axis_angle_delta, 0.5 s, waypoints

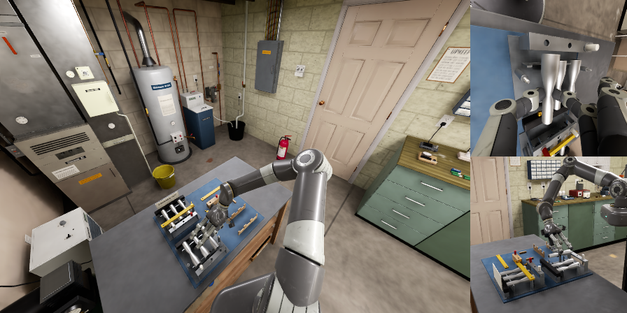R 448 159 91, -28 47 -84, -40 74 55, 8, tips 0 -17 174, 30 103 173, 0 15 176, -30 95 176. Base. Camera 24 134 924, 77 -20 -61, -26 -97 0

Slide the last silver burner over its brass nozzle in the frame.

position: 0.1 -0.1 -1.5; rotation: -0.46 0.48 0.75 1.5; gripper: 0.0; thumb: 0.0 2.4 -1.1; index: 0.0 0.5 -0.3; middle: 0.0 -3.7 -2.1; ring: 0.0 0.0 0.0
base: 0.0 0.0 0.0
